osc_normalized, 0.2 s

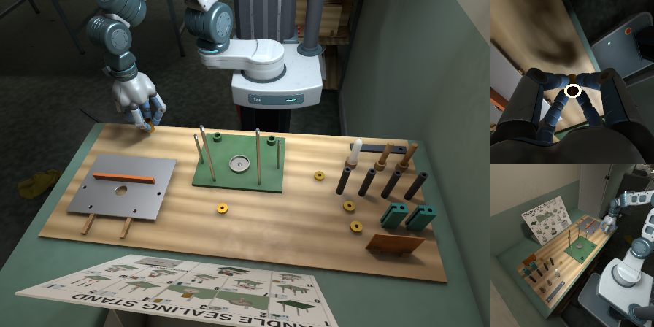R 329 -334 929, 0 0 -100, -20 98 0, 22, tips 0 -20 156, 21 0 157, 0 21 158, -20 0 157. Base. Camera 927 31 1500, -61 -9 -78, -7 100 -6

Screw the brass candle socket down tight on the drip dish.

[0.014, 0.285, 0.056, 0.000, 0.000, 0.000, 0.91, 0.000, 0.000, 0.000, 0.000, 0.000, 0.000, 0.000, 0.000, 0.000, 0.000, 0.000, 0.000, 0.000, 0.000, 0.000]
